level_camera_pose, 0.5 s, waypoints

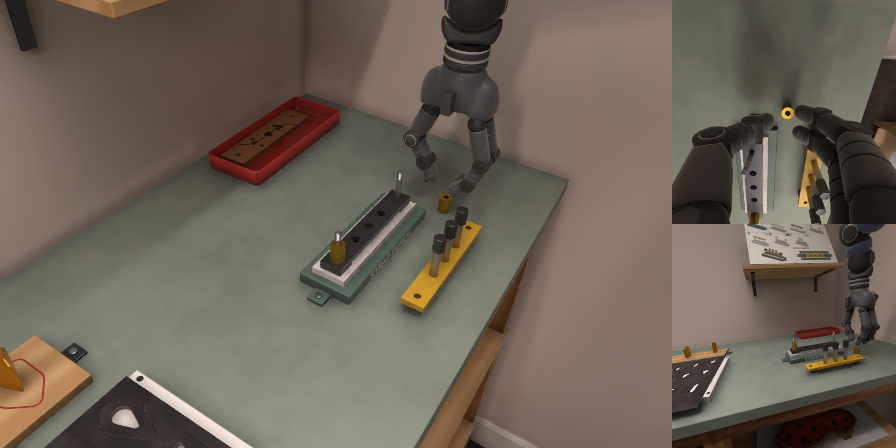R 187 477 726, 1 100 -1, 84 -2 -54, 25, tips 0 -25 176, 15 23 178, -15 23 178. Base. Camera 1403, 2 62 78, 100 -4 0
R547619431501600499584498446025t500500500i500500500m500500500 B500500500

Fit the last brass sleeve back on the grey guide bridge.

R547627431t500501499
